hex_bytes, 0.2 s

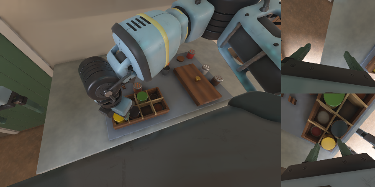R -84 372 141, 1 100 1, 89 -1 -45, 58. L -421 338 122, 0 100 -1, 95 0 32, 110. Base. Head -19 58. Camera 457, 0 85 53, 100 0 0

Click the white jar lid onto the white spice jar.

9C17E97A6800800800784800800800800800800000800800800800800
